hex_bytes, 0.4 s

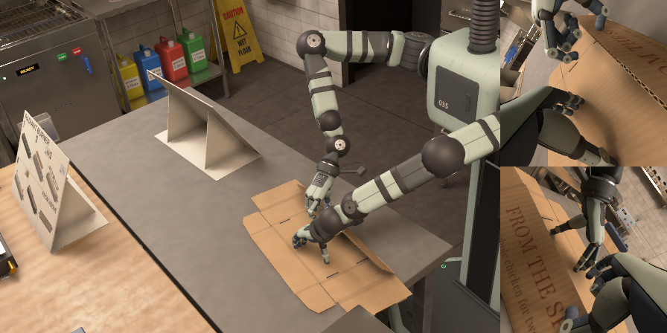R 50 1043 1202, -12 98 -14, -62 -19 -76, 30, tips 13 10 91, 13 68 91, 5 37 63, -8 34 56. L 22 1077 1097, -2 100 -1, 60 0 -80, 81, tips 13 9 104, 18 -88 105, 3 -90 105, -11 -88 102. Base. Camera 1090, -8 58 81, 99 14 0

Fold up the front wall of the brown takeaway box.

8337046217467E682AA548008008008008008008008008008008008007F47FE79381D8017FA12D8008008008008008007FA80F801800800800800800800
